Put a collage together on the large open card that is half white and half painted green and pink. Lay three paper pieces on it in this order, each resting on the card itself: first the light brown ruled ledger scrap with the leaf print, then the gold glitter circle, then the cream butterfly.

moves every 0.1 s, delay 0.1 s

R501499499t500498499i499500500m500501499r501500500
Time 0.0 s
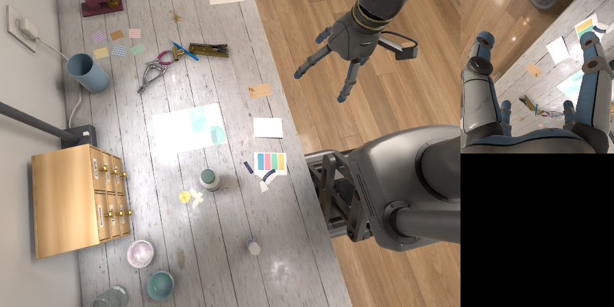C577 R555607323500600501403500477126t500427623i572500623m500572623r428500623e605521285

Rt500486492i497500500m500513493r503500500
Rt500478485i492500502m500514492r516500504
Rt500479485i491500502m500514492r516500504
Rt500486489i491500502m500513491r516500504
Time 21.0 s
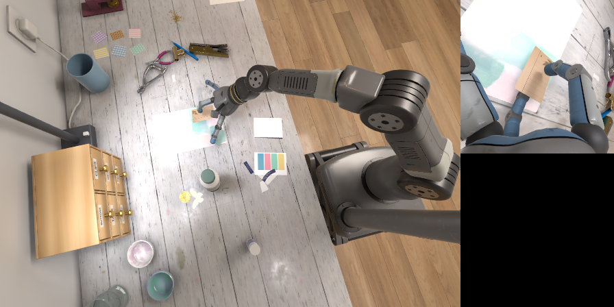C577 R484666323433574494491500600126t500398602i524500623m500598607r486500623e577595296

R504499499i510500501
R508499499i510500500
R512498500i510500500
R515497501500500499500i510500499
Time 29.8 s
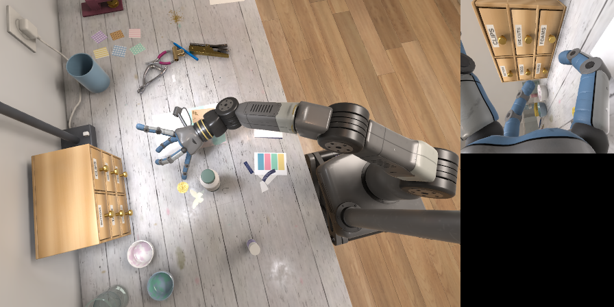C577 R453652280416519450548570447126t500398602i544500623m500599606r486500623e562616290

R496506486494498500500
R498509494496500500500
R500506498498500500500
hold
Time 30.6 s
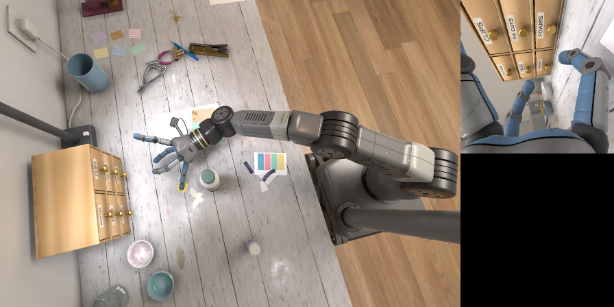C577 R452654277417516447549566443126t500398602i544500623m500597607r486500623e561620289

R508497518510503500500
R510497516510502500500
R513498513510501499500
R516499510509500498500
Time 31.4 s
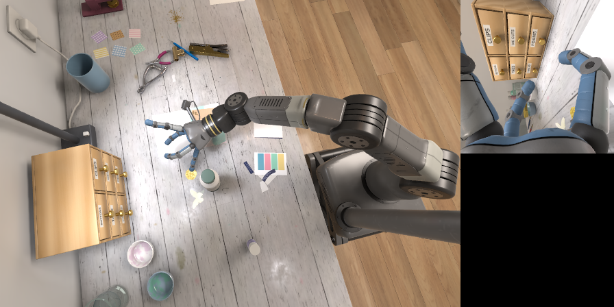C577 R460652287415529457548576456126t500398602i544500623m500596609r486500623e567606291

hold
hold
Rm500505495
hold
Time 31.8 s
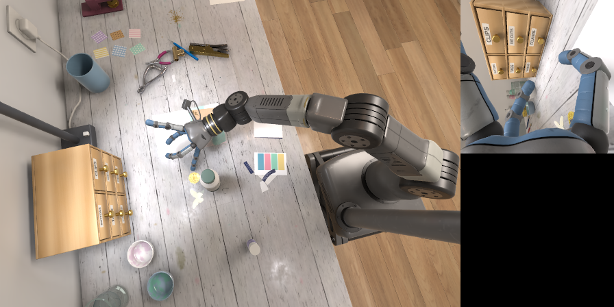C577 R460653287415529456548576457126t500398602i544500623m500595609r486500623e567606291

Rm500505495
hold
hold
hold
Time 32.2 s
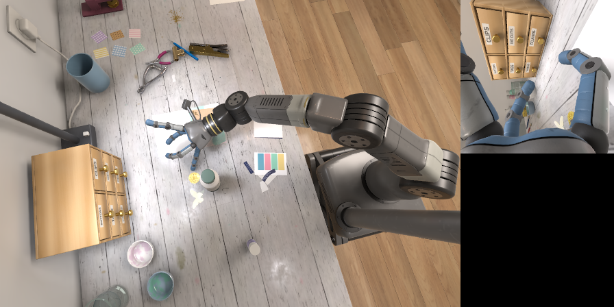C577 R460652287415529456548576457126t500398602i544500623m500596609r486500623e567606291

hold
hold
hold
hold
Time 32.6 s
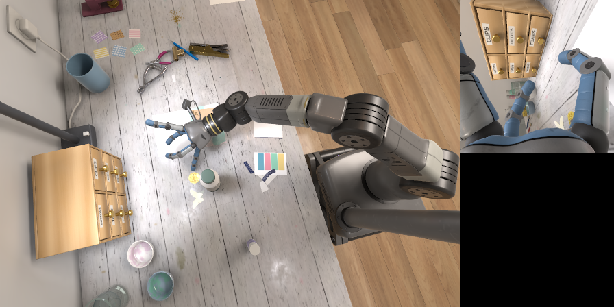C577 R460652287415529456548576457126t500398602i544500623m500596609r486500623e567606291

hold
hold
hold
hold
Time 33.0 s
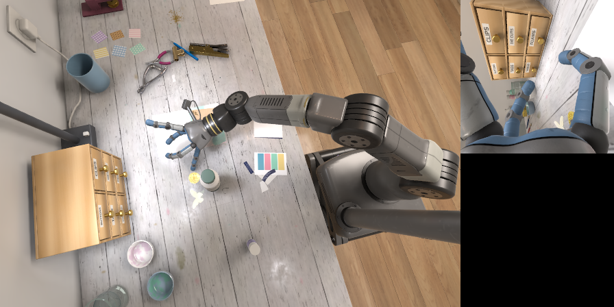C577 R460652287415529456548576457126t500398602i544500623m500596609r486500623e567606291

hold
hold
R502496501501500501500
R503493499500500502500
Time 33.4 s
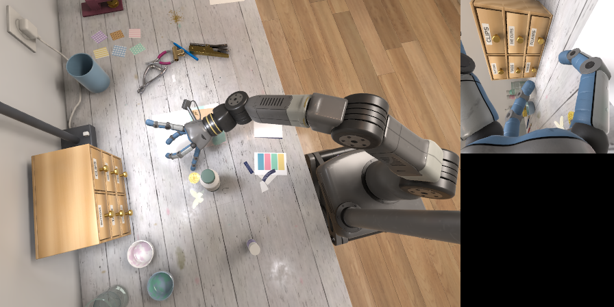C577 R460652287415529456548576457126t500398602i544500623m500596609r486500623e567606291

R501493492497499502500
R498497484493497501500
R496502480490496500500
R496505480489496499500
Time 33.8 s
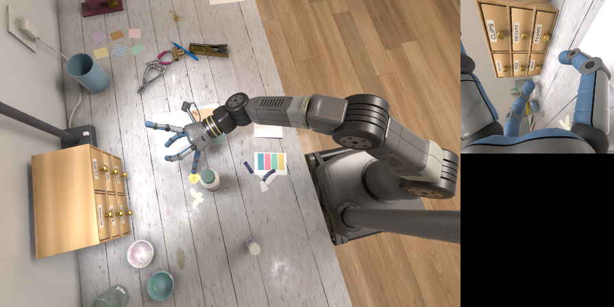C577 R460651283416524452548574453126t500398602i544500623m500599606r486500623e566608290

R498508487492496499500
R499510494495497499500
R500507498
hold
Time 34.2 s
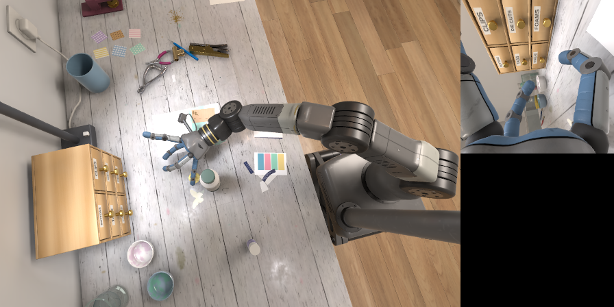C577 R458654278419520445552567447126t500398602i544500623m500599606r486500623e563613290

R502502501502501500500
R503501504504501500500
R505499507507502501500
R507498510509502501500
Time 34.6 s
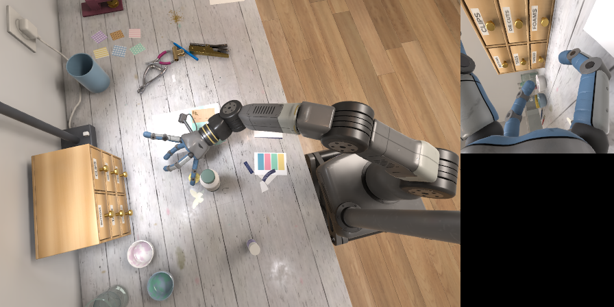C577 R459655278419522446553567448126t500398602i544500623m500597608r486500623e564612290

R507498511510502501500
R507498511510502501500
R507498510509501501500
R507499510509501501500
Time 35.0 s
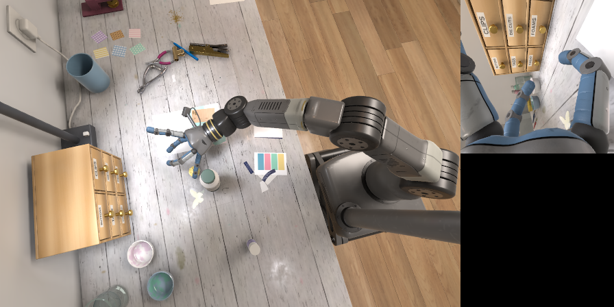C577 R461653283417528452551573455126t500398602i544500623m500596609r486500623e567605291

R506499509508501501500
R505500507506501501500
hold
hold
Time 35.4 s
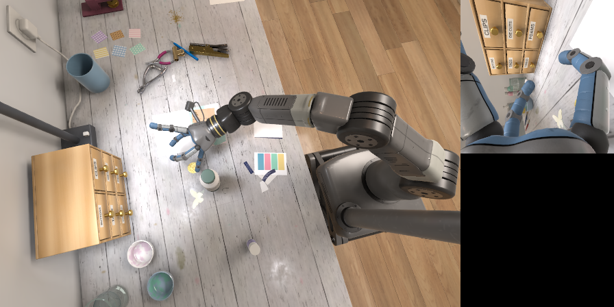C577 R463652286416531456549577459126t500398602i544500623m500596609r486500623e568603291

hold
R502497502
R501493502502501501500
R494492503501503503500
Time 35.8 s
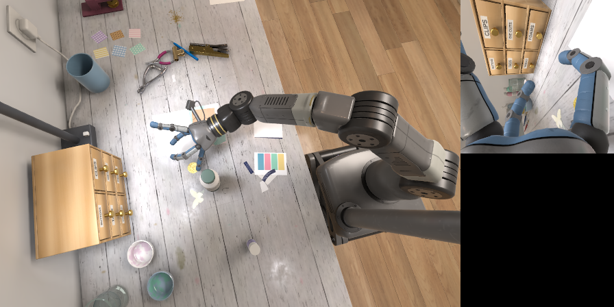C577 R463652287416531456549577460126t500398602i544500623m500598607r486500623e569603291

R488494503500504504500
R489502503499503502500
R494507502
R498505501499501500500
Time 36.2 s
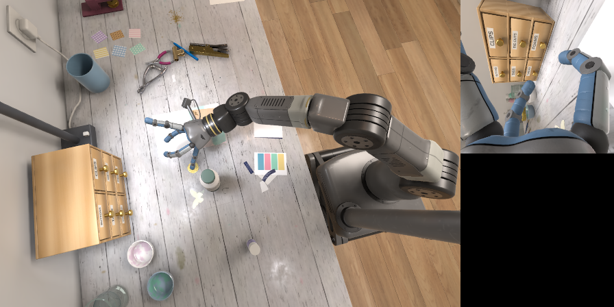C577 R459651288413528460545578457126t500398602i544500623m500599606r486500623e567605291

R501503500
R505502500502500500500m500502498
R510502500505499500500
R516500501508499500500m500503497
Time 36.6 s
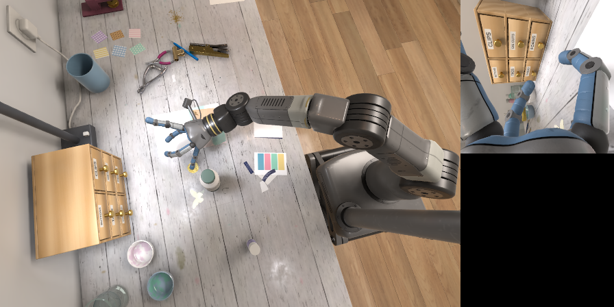C577 R460652288413530460546578458126t500398602i544500623m500595609r486500623e568604291

R521500502509499499500m500503496
R523500502510499498500m500504496
R524500502510498498500m500503497
R524499502510498498500m500503497
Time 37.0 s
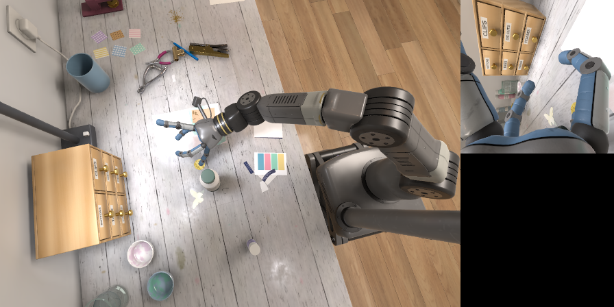C577 R469652289414537463548582469126t500398602i544500623m500592612r486500623e573595290

R524500502509498498500m500504496
R524500502509498498500m500507494
R523499502508498498500
R519500501506498498500m500507495
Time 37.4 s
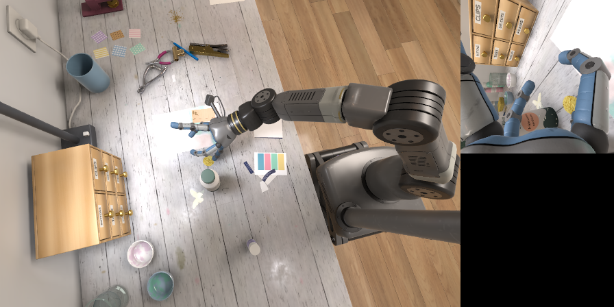C577 R479652291416543467551584480126t500398602i544500623m500592611r486500623e579588288

R514500501504498498500m500507495
R508501501m500507494
Rm500508493
R502501500501500500500m500505495
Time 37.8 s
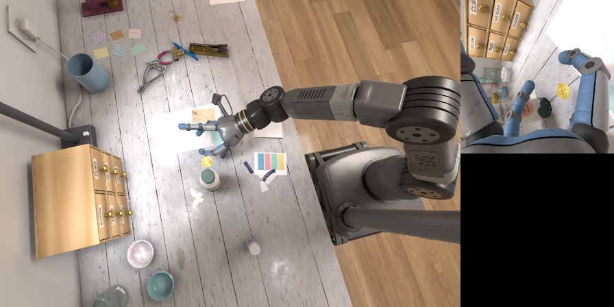C577 R482652291418546467553583483126t500398602i544500623m500593612r486500623e581586288

Rm500505496
hold
R503500499
R504501497499499500500
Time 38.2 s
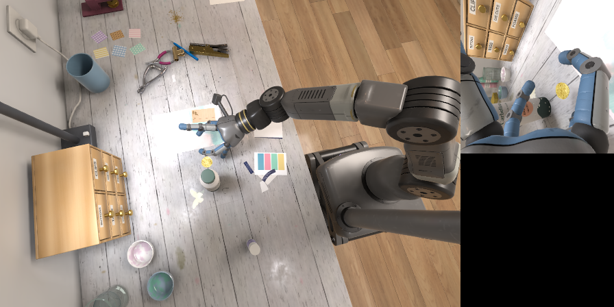C577 R483652291418546467553583484126t500398602i544500623m500592612r486500623e582586288

R506501494498499500500m500505495
R508501493497500500500m500504496
R508501493496500500500m500503496
R508500494496501499500m500503497
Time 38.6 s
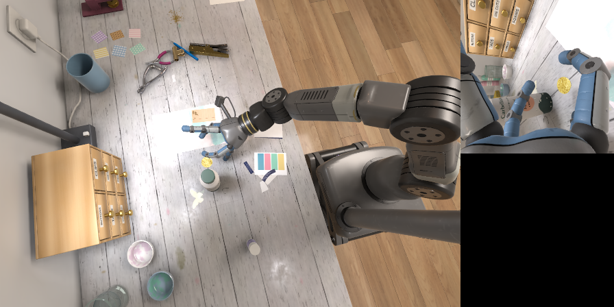C577 R485652289418545465554582480126t500398602i544500623m500591612r486500623e583585288

R506495497497501500500m500505496
R501488499498501502500m500506496
R493489501498502502500m500505496
R486493501497502502500
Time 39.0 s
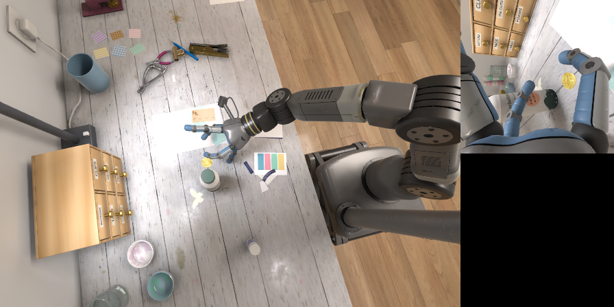C577 R485649288417543465553582476126t500398602i544500623m500597607r486500623e584584287

R481497500497502503500m500501499
R478497499498501504500
R477497499499501504500
R478498499499502503500
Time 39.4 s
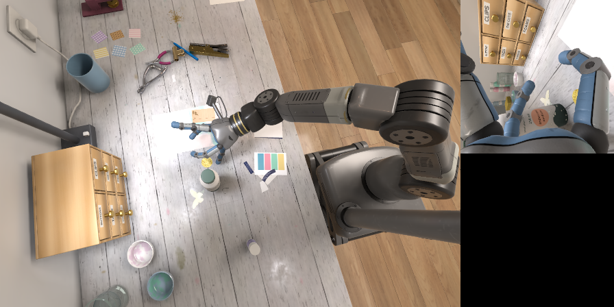C577 R475648288415538465548583472126t500398602i544500623m500598606r486500623e578589288

R482498500498502503500
R488498500498502503500
R494498500
hold
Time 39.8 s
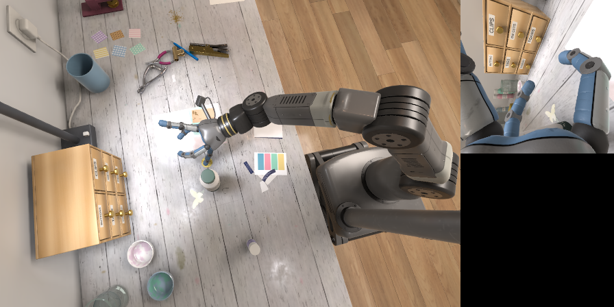C577 R469648288413535466545584469126t500398602i544500623m500598606r486500623e575593288

hold
hold
R500502501499500500500
R499506503498499499500
R499508503498499499500
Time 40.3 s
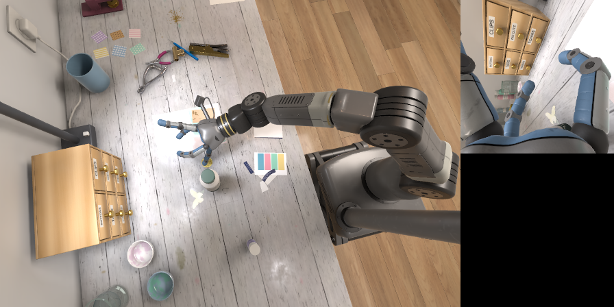C577 R468649289413535465546583468126t500398602i544500623m500598606r486500623e574595289

R500507502498499499500
R501504501
Rm500499501
R505501502503500500500m500499500
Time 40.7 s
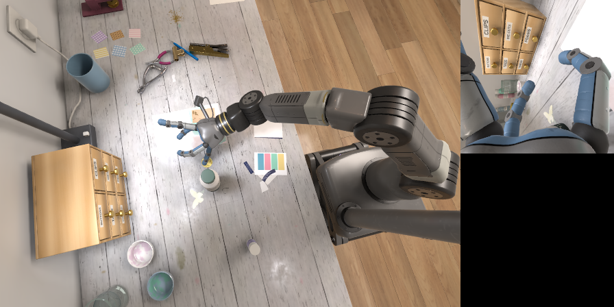C577 R468651289414535463547581467126t500398602i544500623m500597608r486500623e573596290

R511501504506499500500m500499501
R518499508508499499500
R524499509510498498500m500504497
R527499508511497498500m500506495
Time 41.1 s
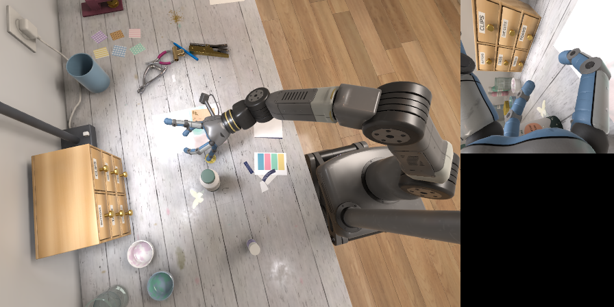C577 R475651293415541466550583476126t500398602i544500623m500593611r486500623e577591290

R527499505510497498500m500507494
R522500503508498498500m500507493
R517500502505498498500
R510501501m500506495
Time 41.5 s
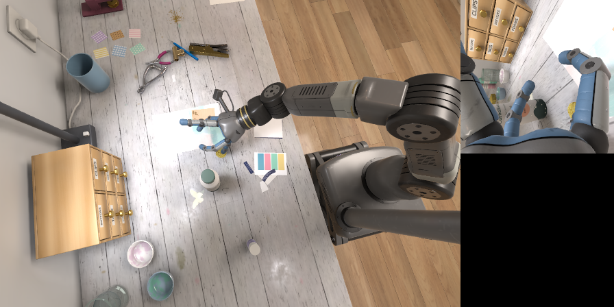C577 R484651294417547468553584487126t500398602i544500623m500594610r486500623e583586289

R504500500501499500500m500506495
hold
Rm500506494
Rm500505495
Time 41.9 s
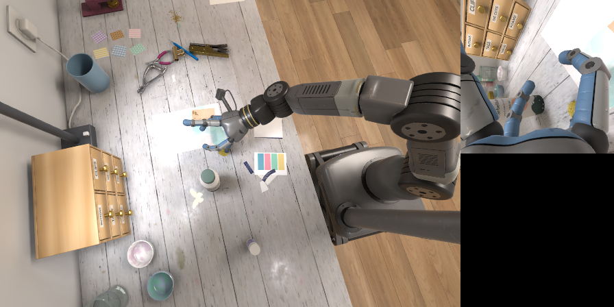C577 R485651294418547468553584488126t500398602i544500623m500594611r486500623e583585289

R501496500
R500493499500500501500m500505495
R494493497499501502500m500505495
R488496495497501502500m500505495
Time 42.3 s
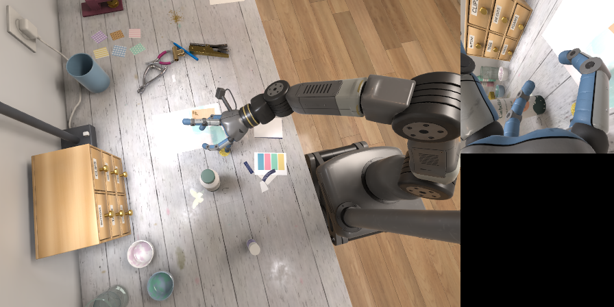C577 R484650294417547468552584487126t500398602i544500623m500596609r486500623e584585289

R488501496497501501500
R493506498497501500500m500504496
R498504499
R502502499
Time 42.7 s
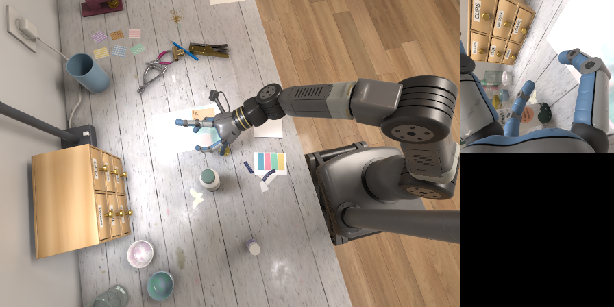C577 R480651293417545467552584483126t500398602i544500623m500599606r486500623e580588289

R508502499503500500500m500501499
R516501499506498499500
R526501500510496499500m500502498
R532501502513495499500
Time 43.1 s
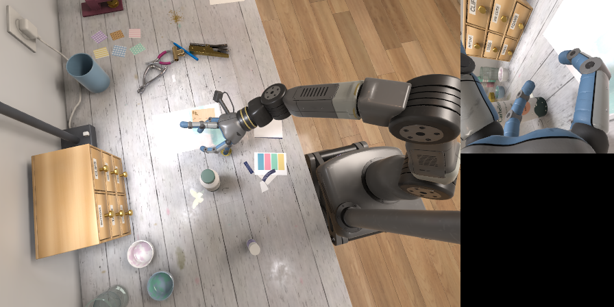C577 R486651293418549469553584492126t500398602i544500623m500595610r486500623e584584288

R529501507515494500500m500503497
R521500512515494501500m500503497
R514501515515494501500
R509501516515494501500m500501498
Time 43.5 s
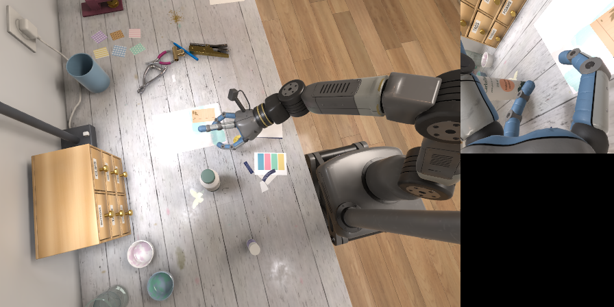C577 R495652298420555474553584515126t500398602i544500623m500595610r486500623e590580288

R505501514513496502500m500500499
R503501510509497502500
R502500505505498501500m500502498
Rm500505497
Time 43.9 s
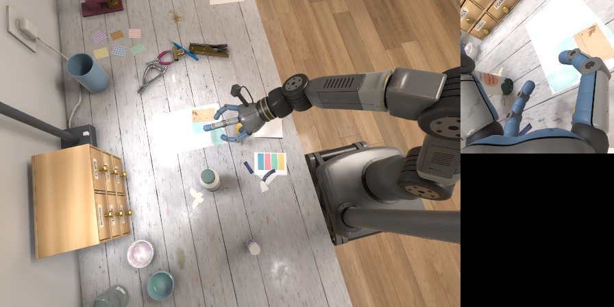C577 R497652302421557478550581529126t500398602i544500623m500593610r486500623e591580289

Rm500504497
Rm500505496
Rm500507494
R501500500
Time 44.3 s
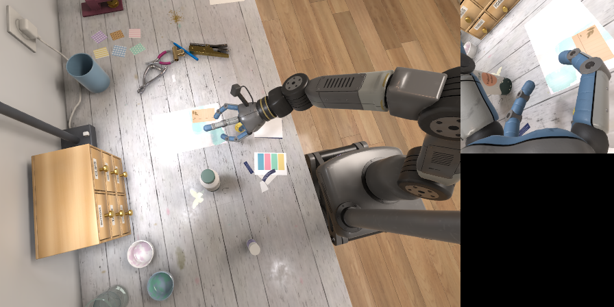C577 R497652302421557478550581529126t500398602i544500623m500595609r486500623e591580288

R502501502502498500500
R502502505506496501500
R503503509509494502500m500502498
R504505512512492501500m500499500
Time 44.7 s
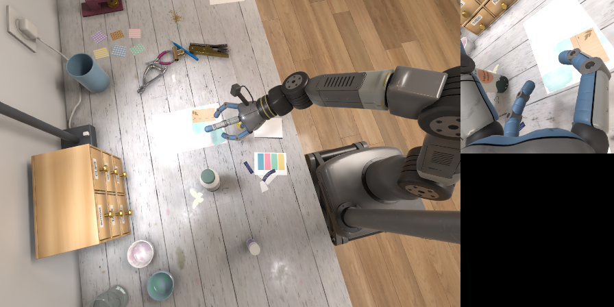C577 R497653305422558479548579539126t500398602i544500623m500598607r486500623e591580289

R510506514513491500500
R517507514513491500500m500498501
R524507513512491499500
R529508511512491498500m500505497
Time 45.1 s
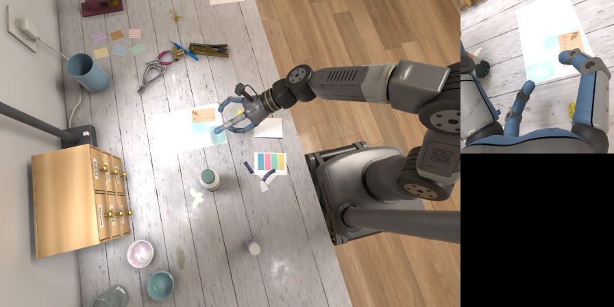C577 R504656311425564481542568560126t500398602i544500623m500592611r486500623e593579291

R535508507511491496500m500505496
R539508503509491495500m500507495
R533506502506494496500m500505495
R524503501504496497500m500505495
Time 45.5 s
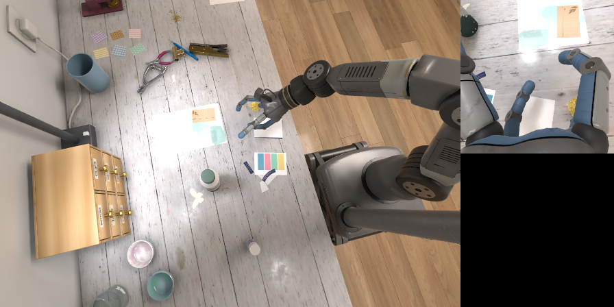C577 R519659313432571482538555574126t500398602i544500623m500596608r486500623e600576290

R513501500
hold
R501499500
Rm500501499
R501498500
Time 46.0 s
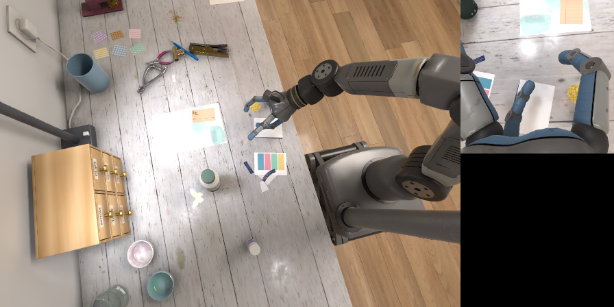C577 R522660313433572482538554576126t500398602i544500623m500600605r486500623e601575290

R501496500
R501492500500500501500
R501488500
R500486500501499501500
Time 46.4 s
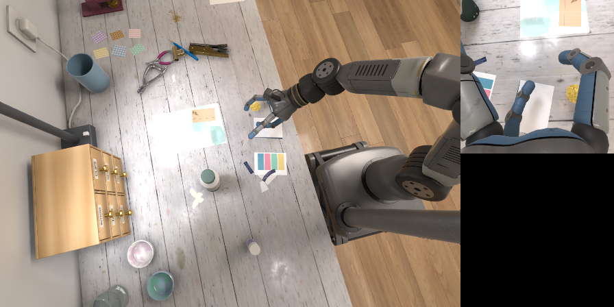C577 R522658314433572482537554576126t500398602i544500623m500600604r486500623e602575289

R497492505506495500500
R495500511510490498500
R494504513512487497500
R495504514512487496500
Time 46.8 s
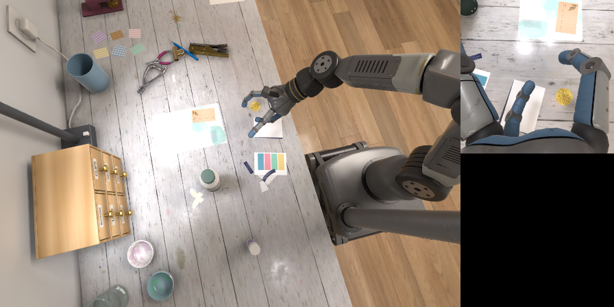C577 R520656318437575483528543586126t500398602i544500623m500600604r486500623e600576290

R495504513512487496500
R495504513512487497500
R495504512512487496500
R495504512512487496500
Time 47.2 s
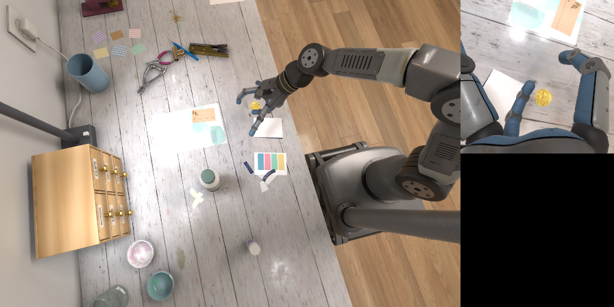C577 R517659324445582486511524596126t500398602i544500623m500600604r486500623e596579294

R495505510512487496500
R495506509512487495500
R496508507511487494500
R498508505509488494500
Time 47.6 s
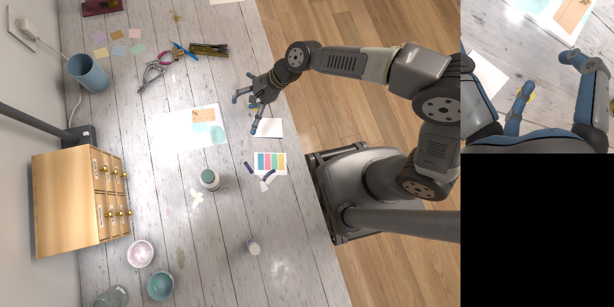C577 R515662328454588491492507599126t500398602i544500623m500600604r486500623e591583296

R499507502507490495500
R499505501505492496500
R500502500503496498500
hold
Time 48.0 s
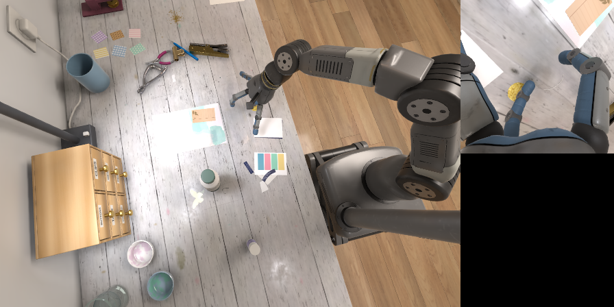C577 R515665329461592493481500598126t500398602i544500623m500600604r486500623e588585297

hold
hold
R501502500
R502506500
R502507499
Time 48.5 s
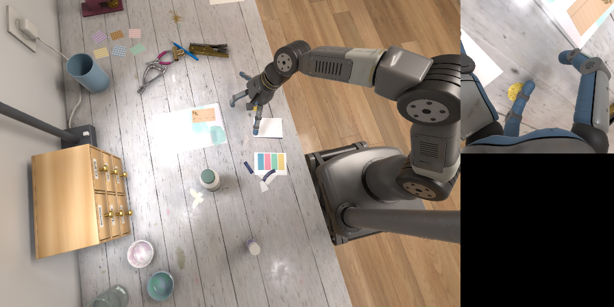C577 R515666329460592493481499598126t500398602i544500623m500600604r486500623e588585297

R501507499
R501504499500500499500
R502501500
R505500500r496500502
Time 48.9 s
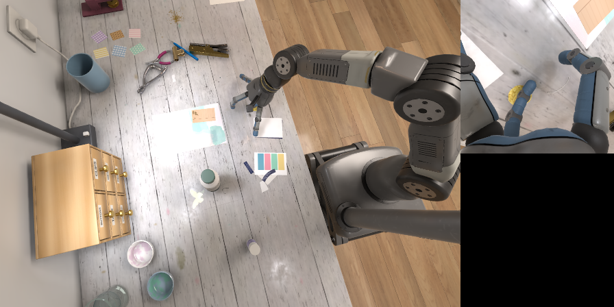C577 R515669329461592493481499598126t500398602i544500623m500600604r489500622e587586297

R509500501r493500503
R514500502500499500500r490500504
R517500504500499499500r487500505
R519500504r486500505
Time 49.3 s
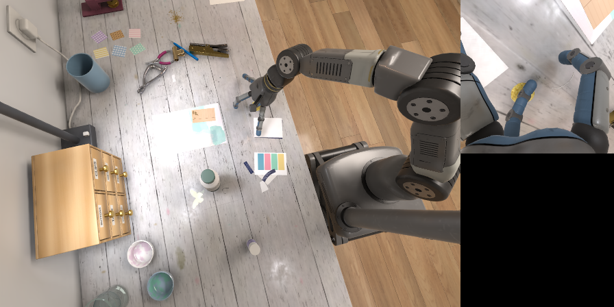C577 R519669330461592493480500598126t500398602i544500623m500600604r490500622e590584297

R519500504500499499500r485500505
R516500503500499499500
R512501502
R507501501499500499500
